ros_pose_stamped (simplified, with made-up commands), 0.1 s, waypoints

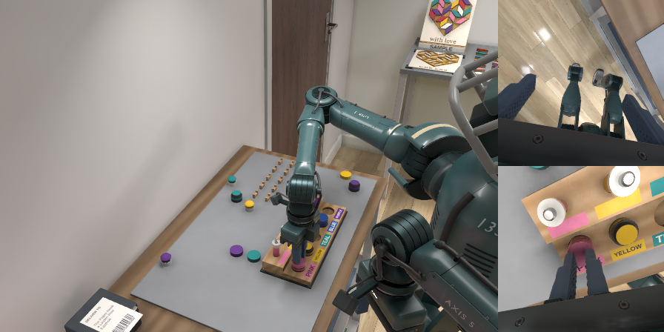R 349 -248 70, 0 0 -100, -79 -62 0, 13. L 376 153 287, 0 0 -100, 0 -100 0, 110. Base. Camera 678 528 913, -21 -80 -56, -96 27 -3
right_pose: {position: {x: 0.3485, y: -0.2481, z: 0.0704}, orientation: {x: -0.899, y: 0.438, z: 0.002, w: 0.001}}
right_gripper: {position: 0.0131}
left_pose: {position: {x: 0.3762, y: 0.1531, z: 0.2869}, orientation: {x: 1.000, y: 0.000, z: 0.000, w: 0.000}}
left_gripper: {position: 0.1100}
base: {forward: 0.0000, left: 0.0000, turn_left: 0.000}

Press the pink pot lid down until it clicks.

right_pose: {position: {x: 0.3460, y: -0.2494, z: 0.0464}, orientation: {x: -0.899, y: 0.439, z: 0.001, w: 0.001}}
left_pose: {position: {x: 0.3757, y: 0.1527, z: 0.2867}, orientation: {x: 1.000, y: 0.000, z: 0.000, w: 0.001}}
base: {forward: 0.0004, left: 0.0003, turn_left: 0.000}
